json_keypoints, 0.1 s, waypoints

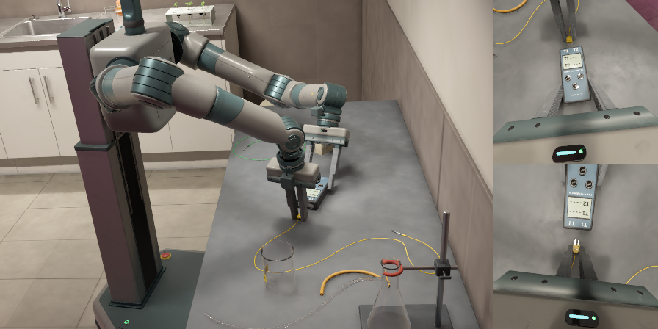R 611 -363 16, 4 16 -99, 97 -24 0, 16. L 639 -205 22, -10 -56 -82, -98 19 0, 64. Base. Camera 863 -1674 868, -25 85 -46, 97 24 -9
{"right": {"points": [605.4, -382.3, 134.3, 593.4, -358.2, 16.0, 627.9, -366.8, 16.1]}, "left": {"points": [651.2, -138.2, 120.8, 597.6, -197.2, 21.9, 679.8, -212.7, 21.9]}, "base": [0.0, 0.0, 0.000]}

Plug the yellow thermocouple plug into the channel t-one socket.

{"right": {"points": [606.4, -382.8, 134.6, 597.4, -358.9, 16.4, 625.0, -365.8, 16.4]}, "left": {"points": [652.0, -137.9, 118.5, 603.1, -198.0, 19.8, 675.4, -211.5, 19.6]}}
